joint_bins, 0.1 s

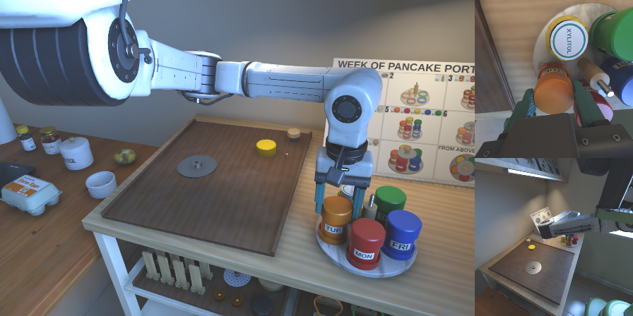R joints -11 68 95 113 -68 -94 -106, 580 -286 90, 0 0 -100, 8 -100 0, 58. Torso joints 506. Base. Camera 51 -287 531, 79 31 -54, 33 -94 -5

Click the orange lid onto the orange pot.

128 127 129 128 129 128 128 131 128 128 128 128
